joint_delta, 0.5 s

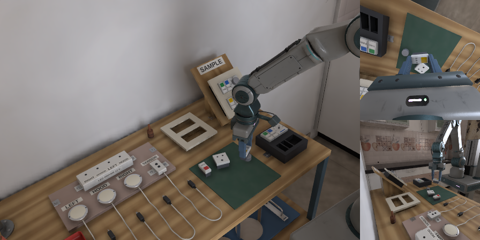R joints -4 16 20 120 -7 46 -2, 440 153 107, 0 0 -100, -51 86 1, 44. Torso joints 462. Base. Camera -208 698 886, 71 -35 -61, -51 -86 -9

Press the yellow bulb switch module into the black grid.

R483462381545551481928489 B500500500
